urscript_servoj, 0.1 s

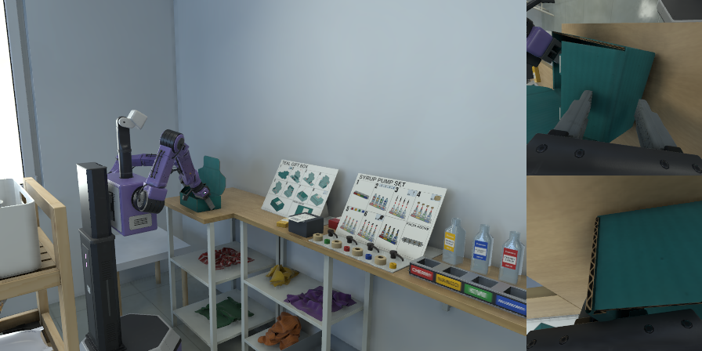R joints 163 6 35 125 -58 -40 95, 468 -85 23, 52 -5 -85, 1 100 -5, 19. L joints 125 61 62 108 -16 -74 51, 469 139 80, -3 -69 -72, 3 72 -70, 61. Torso joints 590. Base. Camera -616 -1942 602, 60 77 -19, 79 -62 0
servoj([2.8364, 0.1060, 0.6125, 2.1882, -1.0133, -0.7046, 1.6647]) # right
rq_move(204) # right
servoj([2.1855, 1.0669, 1.0892, 1.8823, -0.2827, -1.2832, 0.8929]) # left
rq_move(90) # left
set_torso([0.590])
set_base([0.000, 0.000, 0.0000])

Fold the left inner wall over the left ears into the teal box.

servoj([2.8409, 0.0604, 0.5935, 2.1975, -1.0763, -0.6535, 1.7202]) # right
servoj([2.2092, 1.0094, 1.0842, 1.8674, -0.2947, -1.2967, 0.9368]) # left
rq_move(89) # left
set_torso([0.589])
set_base([0.000, 0.000, -0.0005])
